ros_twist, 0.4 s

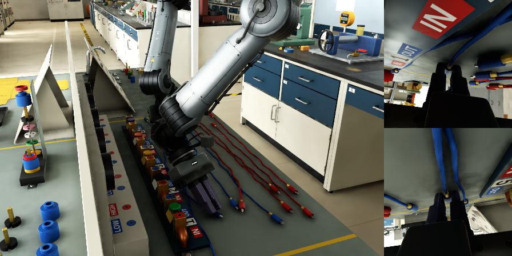R 272 -329 11, 0 -71 -71, 100 0 1, 12. L 276 214 12, -32 63 -71, -89 -45 0, 11. Base. Camera 535 837 493, -29 -87 -39, -95 32 0

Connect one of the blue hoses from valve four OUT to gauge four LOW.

right_twist: {linear: {x: 0.002, y: 0.001, z: 0.023}, angular: {x: 0.00, y: 0.00, z: 0.00}}
right_gripper: {position: 0.000}
left_twist: {linear: {x: 0.000, y: 0.000, z: 0.022}, angular: {x: 0.00, y: 0.00, z: 0.00}}
left_gripper: {position: 0.000}
cmd_vel: {linear: {x: 0.000, y: 0.000}, angular: {z: 0.000}}
